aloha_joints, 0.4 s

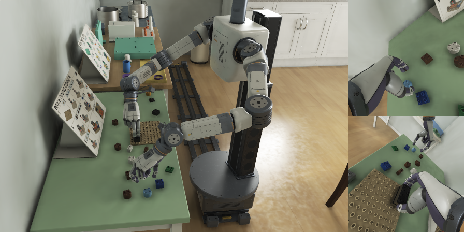R joints 61 -1 -66 56 75 -61 -36, 591 136 57, -1 0 -100, 16 99 -1, 58, tips 15 8 125, 24 81 125, 6 81 125, -10 43 56, -22 42 50. L joints 57 65 -70 78 70 -42 15, 623 467 64, 0 0 -100, -100 2 0, 54, tips 15 -12 124, 24 -81 126, 6 -81 125, -10 -40 66, -21 -39 59. Torso joints 651. Base. Camera 807 1355 918, -27 -80 -53, -95 30 3
[1.000, 1.134, -1.213, 1.353, 1.217, -0.729, 0.262, 0.56, 0.015, -0.012, 0.124, 0.024, -0.081, 0.126, 0.006, -0.081, 0.125, -0.010, -0.040, 0.066, -0.021, -0.039, 0.059, 1.073, -0.012, -1.159, 0.970, 1.303, -1.061, -0.633, 0.60, 0.015, 0.008, 0.125, 0.024, 0.081, 0.125, 0.006, 0.081, 0.125, -0.010, 0.043, 0.056, -0.022, 0.042, 0.050, 0.651, 0.000, 0.000, 0.000]

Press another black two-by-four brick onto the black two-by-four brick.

[0.978, 1.107, -1.201, 1.230, 1.297, -0.687, 0.137, 0.56, 0.015, -0.012, 0.124, 0.024, -0.081, 0.126, 0.006, -0.081, 0.126, -0.010, -0.040, 0.066, -0.021, -0.039, 0.059, 1.071, -0.006, -1.160, 0.980, 1.298, -1.059, -0.627, 0.45, 0.016, 0.033, 0.122, 0.023, 0.068, 0.124, 0.006, 0.068, 0.122, -0.010, 0.043, 0.056, -0.022, 0.042, 0.051, 0.651, 0.000, 0.000, 0.000]
